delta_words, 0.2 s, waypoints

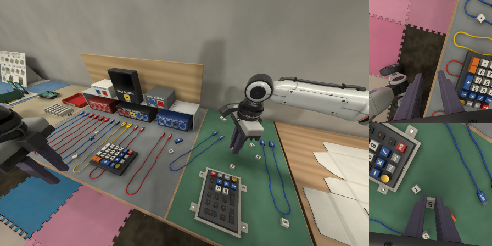R 201 394 321, 1 100 2, -3 -2 100, 17. L -380 351 190, 0 100 0, -6 0 100, 29. Base. Head -8 39. Camera 477, 0 63 78, 100 0 0

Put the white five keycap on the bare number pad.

R left 61 down 5 near 106 tipnear 1 ccw 47 close 17 L right 0 tipaway 0 B500500500
